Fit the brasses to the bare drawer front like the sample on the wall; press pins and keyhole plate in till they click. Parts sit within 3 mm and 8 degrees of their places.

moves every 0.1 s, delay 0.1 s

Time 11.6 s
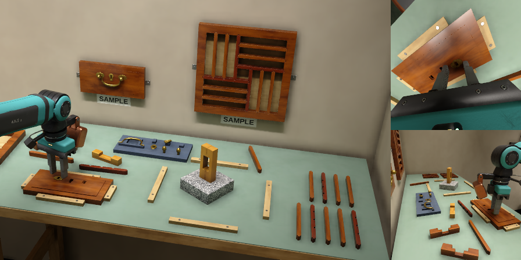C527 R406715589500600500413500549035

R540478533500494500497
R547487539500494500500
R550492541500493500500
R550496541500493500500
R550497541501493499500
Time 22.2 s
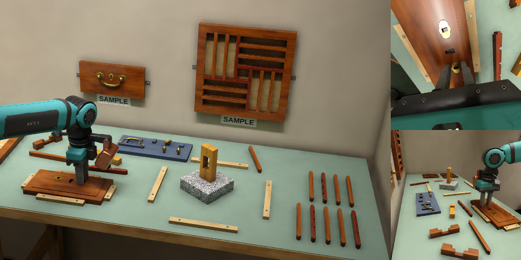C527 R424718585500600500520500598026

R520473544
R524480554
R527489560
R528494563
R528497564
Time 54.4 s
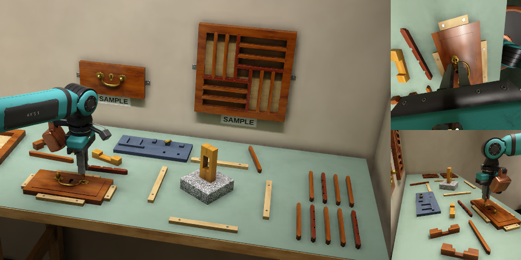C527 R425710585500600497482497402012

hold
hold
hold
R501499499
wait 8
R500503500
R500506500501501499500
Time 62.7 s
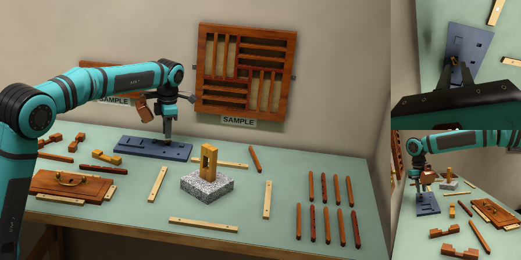C527 R485712651500600500525500403023

R499511499
R499513500
R499511500
R499510499
hold
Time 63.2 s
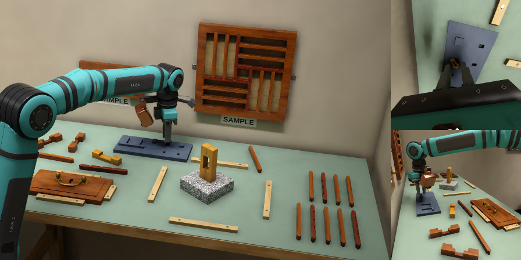C527 R485716651500600500525500403023

hold
R499499499
hold
hold
R499498499500500500477
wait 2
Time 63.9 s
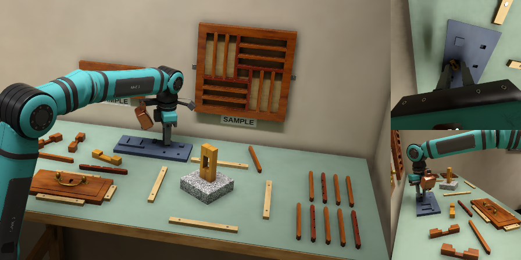C527 R485718651500600500525500403020

hold
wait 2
R499492499500502500500
R498485497500505500500
R490477490500514500500
R480474480501524500500
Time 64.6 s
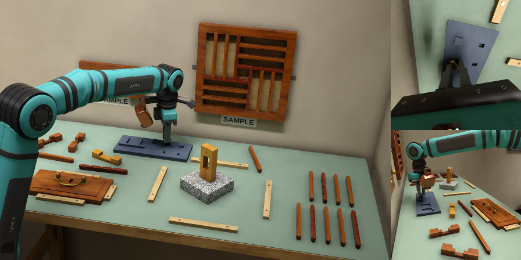C527 R485716651500600500522500402016

R469476470501532500500
R462481463501536500500
R459489459500538500500
R458494458500539500500
R457497458500539501500
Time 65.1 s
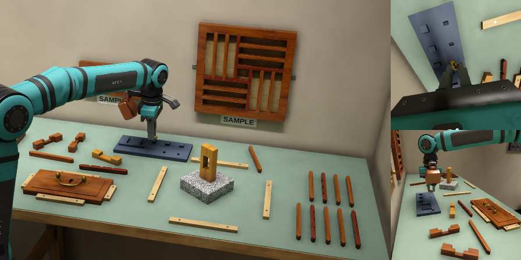C527 R471708638501600501475501403016

R457498459500539501500
R457498459500538501500
R457498459500538500500
R457498458500538500500
R457499458500539500500
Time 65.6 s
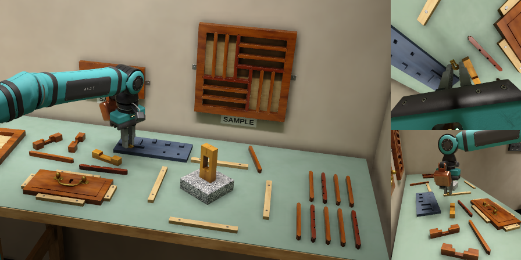C527 R453708622500600500427501432016

R457499458500539501500
R457499458500539501500
R457499458500539501500
R457499458500539500500
R457500459500538500500
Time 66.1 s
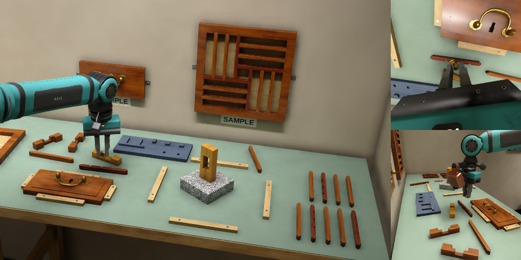C527 R434708605500600500402500482016

R458501459500538500500
R460505461500537500500
R464508465500534500500
R474512475500525500500
R485513485500515501500
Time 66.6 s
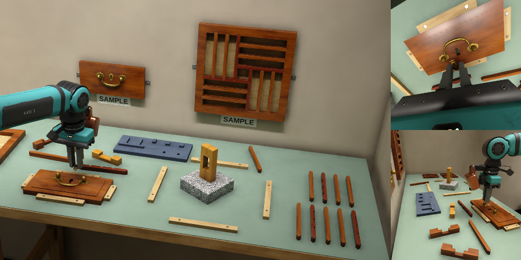C527 R417710589501600500406501535016

R495511494
R499505498
hold
R500499499
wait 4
R501500499
hold
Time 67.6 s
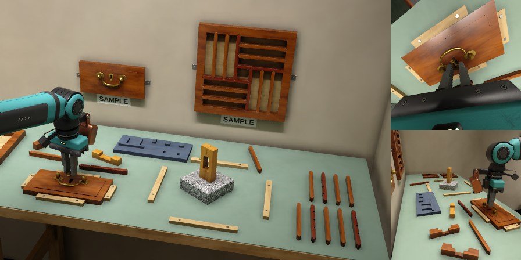C527 R415714587500600500410500543016

hold
hold
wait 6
R500503499
R500508499
R500512499
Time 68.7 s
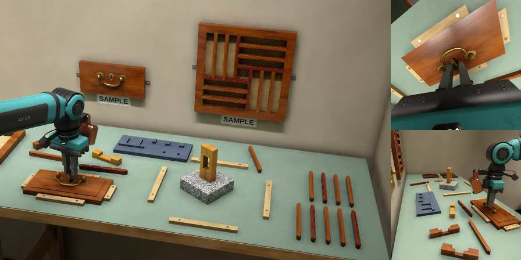C527 R415715587500600500410500543016

R500512499
R500509499
R500507499
R499505499
R499504499
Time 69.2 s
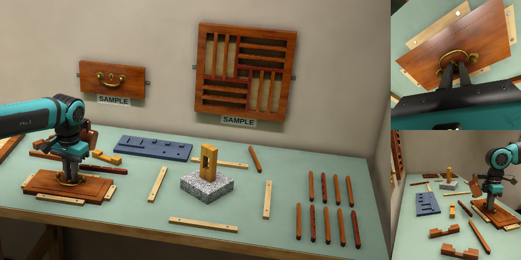C527 R415719587500600500410500543016

hold
hold
hold
R500500499500501500510
R500500499500501500506
hold
